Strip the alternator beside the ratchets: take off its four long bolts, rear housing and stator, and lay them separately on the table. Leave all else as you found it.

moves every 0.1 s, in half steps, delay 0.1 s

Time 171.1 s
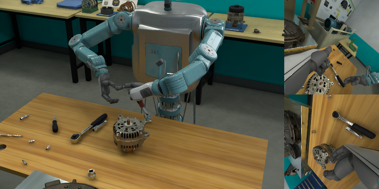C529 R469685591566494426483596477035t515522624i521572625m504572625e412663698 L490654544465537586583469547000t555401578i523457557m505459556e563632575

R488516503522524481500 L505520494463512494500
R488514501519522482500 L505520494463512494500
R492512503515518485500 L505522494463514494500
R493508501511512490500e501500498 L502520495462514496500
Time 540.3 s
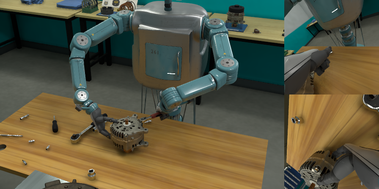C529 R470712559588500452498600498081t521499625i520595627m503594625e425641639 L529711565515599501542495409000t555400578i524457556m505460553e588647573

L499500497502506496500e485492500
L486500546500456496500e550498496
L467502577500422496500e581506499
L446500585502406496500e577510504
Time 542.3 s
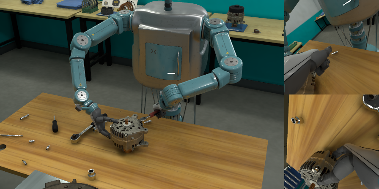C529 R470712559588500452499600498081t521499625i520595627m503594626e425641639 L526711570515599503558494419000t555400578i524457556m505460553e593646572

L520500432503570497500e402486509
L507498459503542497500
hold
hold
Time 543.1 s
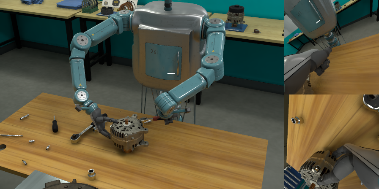C529 R470712559588500452499600498081t521499625i520595627m503594625e425641639 L531711556516599497513495401000t555400578i524457556m505460553e576644573

L470500576499424497500e588506496
L451502585499408497500e581504499
L433502582501400498500e561498501
L419504569500400500500e530494501
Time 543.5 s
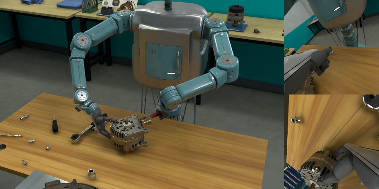C529 R470712559588500452499600498081t521499625i520595627m503594625e425641639 L525711571516599503560493420000t555400578i524457556m505460553e592645572

L416504550500410500500e503488497
L420502532502420501500
L422504518501426498500
L424504508501430498500
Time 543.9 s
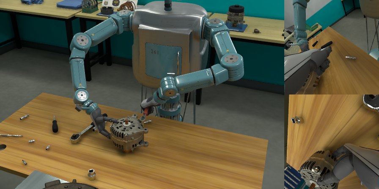C529 R470712559588500452499600498081t521499625i520595627m503594626e425641639 L509711582510599512596493475000t555400578i524457556m505460553e595642572

L445504500500450500500
L498504499500500500500
L548504495501546498500
L573502489503570499500
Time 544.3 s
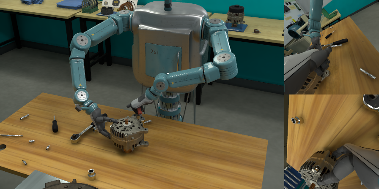C529 R470712559588500452499600498081t521499625i520595627m503594626e425641639 L499711584506599514600493505000t555400578i524457556m505460553e589641571

L577502480503578499500e538528508
Rm499481499 L581500466505586498500
L585502448505596498500
L580502429505604498500
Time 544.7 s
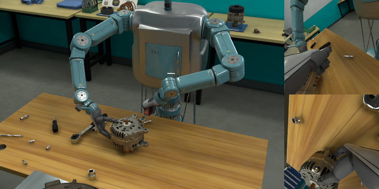C529 R470712559588500452499600498081t521499625i520595627m503594626e425641639 L515711580513599509589493455000t555400578i524457556m505460553e597644572

L566502416505606498500
L548502412505598498500
L530502419503584497500
L512502459503544497500
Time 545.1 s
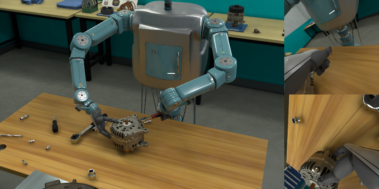C529 R470712559588500452499600498081t520499625i520595627m502594626e425641639 L529711563515599500537494407000t555400578i524457556m505460553e586645572

L495502515502488496500e510496498
L479502561500442496500e566500495
L461502581500416496500e582504498
L442504586501404498500e572504502
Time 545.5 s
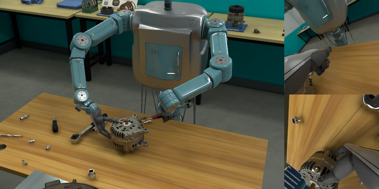C529 R470712559588501452498600498081t521499625i520595627m502594626e425641639 L529711564516599500537494408000t555400578i524457556m505460553e586645572

L426504576501400498500e547502503
L418504560501404498500e517494501
L416506541500412500500e491488496
L418506527500420500500e470484493
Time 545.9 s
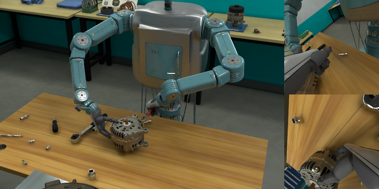C529 R470712559588500452499600498081t521499625i520595627m502594626e425641639 L515711580513599509589492454000t555400578i524457556m505460553e596644572

L422506513501426498500
L430506504501436498500
L474508499500478500500
L531504499503530499500
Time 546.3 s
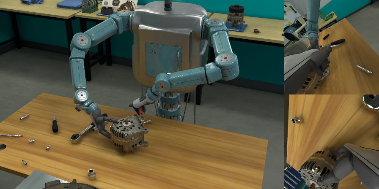C529 R470712559588500452499600498081t521499625i520595627m502594626e425641639 L499711583506599514599493507000t555400578i524457556m505460553e589642571

L569506494502564496500
Rm500481499 L578504482503578499500e541520507
L581506471503584499500e531532509
L586504455505592498500
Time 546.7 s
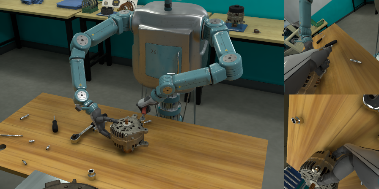C529 R470712559588500452499600498081t521499625i520595627m502594626e425641639 L509711582510599511596493474000t555400578i524457556m505460553e595643572

L583502438506600496500
L573504421505606498500
L556504414505602498500
L538504416503590497500
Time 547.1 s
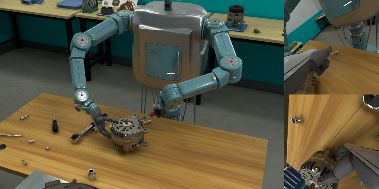C529 R470712559588500452499600498081t521499625i520595627m502594626e425641639 L526711570515599503558494419000t555400578i524457556m505460553e593646572

L519504438503564497500
L502504490502512496500e479492502
L487502544500460496500e546498495
L470502576500424496500e582506498
